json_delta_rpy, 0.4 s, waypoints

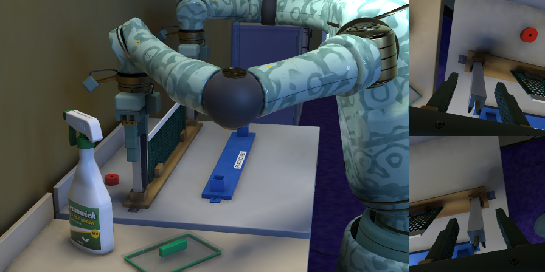R 567 -222 112, 0 -1 -100, 0 -100 1, 57. L 568 287 112, 0 0 -100, 0 -100 0, 57. Base. Camera 211 1468 538, 18 -93 -31, -98 -19 0

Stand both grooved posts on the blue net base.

{"right": {"position": {"x": 0.1, "y": 0.5, "z": -0.5}, "rotation": {"roll": 0.5, "pitch": 0.0, "yaw": 0.0}, "grip": 0.14}, "left": {"position": {"x": -0.4, "y": 0.1, "z": 0.3}, "rotation": {"roll": 0.0, "pitch": -0.3, "yaw": 0.0}, "grip": 0.15}}
